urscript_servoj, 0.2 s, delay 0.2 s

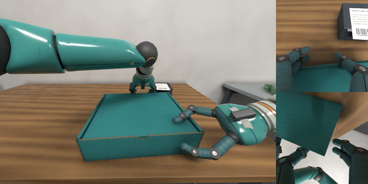R joints 53 76 -78 114 -26 21 -34, 380 -121 878, 16 87 -47, -91 -5 -41, 52, tips 0 -35 145, 12 33 147, -12 33 147. L joints 77 16 -65 65 -146 71 -27, 641 -23 880, 61 0 -79, -7 -100 -5, 58, tips 0 38 145, 12 -38 147, -12 -37 147. Torso joints 484. Base. Head 0 24. Camera 200 0 1075, 91 0 -40, 0 -100 0
servoj([0.9324, 1.3250, -1.3539, 1.9982, -0.4568, 0.3611, -0.5895]) # right
rq_move(150) # right
set_thumb([0.000, -0.035, 0.145]) # right
set_index([0.012, 0.033, 0.147]) # right
set_middle([-0.012, 0.033, 0.147]) # right
servoj([1.3493, 0.2834, -1.1277, 1.1405, -2.5456, 1.2477, -0.4733]) # left
rq_move(137) # left
set_thumb([0.000, 0.038, 0.145]) # left
set_index([0.012, -0.038, 0.147]) # left
set_middle([-0.012, -0.037, 0.147]) # left
set_torso([0.484])
set_base([0.000, 0.000, 0.0000])
set_head([0.0000, 0.4163])

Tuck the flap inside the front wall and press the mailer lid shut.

servoj([0.9562, 1.3137, -1.3864, 2.0171, -0.4746, 0.3337, -0.5618]) # right
rq_move(182) # right
set_thumb([0.000, -0.030, 0.145]) # right
set_index([0.012, 0.032, 0.147]) # right
set_middle([-0.012, 0.034, 0.147]) # right
servoj([1.3359, 0.3164, -1.1313, 1.1998, -2.5486, 1.2656, -0.4631]) # left
rq_move(134) # left
set_thumb([0.000, 0.039, 0.145]) # left
set_middle([-0.012, -0.038, 0.147]) # left
